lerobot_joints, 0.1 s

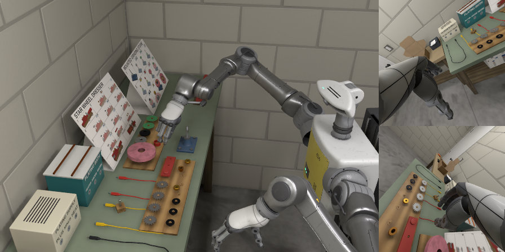R joints 103 71 -86 110 100 -39 -3, 681 -144 191, 28 3 -96, 43 89 16, 32, tips 15 27 134, 25 75 135, 7 75 136, -11 43 71. L joints 18 89 21 138 89 -93 52, 461 402 202, 0 0 -100, -100 0 0, 104, tips 9 10 133, 25 -112 135, 7 -113 135, -11 -113 131. Torso joints 616. Base. Camera 610 1180 1083, -1 -85 -53, -100 2 0
{"right_j1.pos": 103.2, "right_j2.pos": 70.8, "right_j3.pos": -85.8, "right_j4.pos": 110.4, "right_j5.pos": 100.4, "right_j6.pos": -39.3, "right_j7.pos": -3.5, "right_grip.pos": 30, "right_thumb_x.pos": 14.6, "right_thumb_y.pos": 26.9, "right_thumb_z.pos": 134.4, "right_index_x.pos": 25.1, "right_index_y.pos": 74.6, "right_index_z.pos": 135.4, "right_middle_x.pos": 6.6, "right_middle_y.pos": 74.6, "right_middle_z.pos": 135.5, "right_ring_x.pos": -11.2, "right_ring_y.pos": 43.4, "right_ring_z.pos": 71.4, "left_j1.pos": 18.0, "left_j2.pos": 89.1, "left_j3.pos": 21.3, "left_j4.pos": 137.7, "left_j5.pos": 88.8, "left_j6.pos": -93.5, "left_j7.pos": 52.0, "left_grip.pos": 100, "left_thumb_x.pos": 8.8, "left_thumb_y.pos": 9.9, "left_thumb_z.pos": 133.1, "left_index_x.pos": 24.9, "left_index_y.pos": -112.5, "left_index_z.pos": 134.8, "left_middle_x.pos": 6.5, "left_middle_y.pos": -112.5, "left_middle_z.pos": 135.3, "left_ring_x.pos": -11.4, "left_ring_y.pos": -113.3, "left_ring_z.pos": 131.3, "t1.pos": 615.7, "forward.pos": 0.0, "left.pos": 0.0, "turn_left.pos": 0.0}

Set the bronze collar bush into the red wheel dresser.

{"right_j1.pos": 106.2, "right_j2.pos": 71.3, "right_j3.pos": -88.0, "right_j4.pos": 110.0, "right_j5.pos": 109.1, "right_j6.pos": -44.5, "right_j7.pos": -3.4, "right_grip.pos": 30, "right_thumb_x.pos": 14.5, "right_thumb_y.pos": 26.7, "right_thumb_z.pos": 134.0, "right_index_x.pos": 25.6, "right_index_y.pos": 74.2, "right_index_z.pos": 135.1, "right_middle_x.pos": 6.9, "right_middle_y.pos": 74.2, "right_middle_z.pos": 134.7, "right_ring_x.pos": -11.2, "right_ring_y.pos": 43.5, "right_ring_z.pos": 71.5, "left_j1.pos": 18.1, "left_j2.pos": 89.2, "left_j3.pos": 21.2, "left_j4.pos": 137.6, "left_j5.pos": 89.0, "left_j6.pos": -93.4, "left_j7.pos": 52.0, "left_grip.pos": 100, "left_thumb_x.pos": 8.8, "left_thumb_y.pos": 9.9, "left_thumb_z.pos": 133.1, "left_index_x.pos": 24.9, "left_index_y.pos": -112.5, "left_index_z.pos": 134.8, "left_middle_x.pos": 6.5, "left_middle_y.pos": -112.5, "left_middle_z.pos": 135.3, "left_ring_x.pos": -11.4, "left_ring_y.pos": -113.3, "left_ring_z.pos": 131.3, "t1.pos": 614.6, "forward.pos": 0.0, "left.pos": 0.1, "turn_left.pos": 0.0}
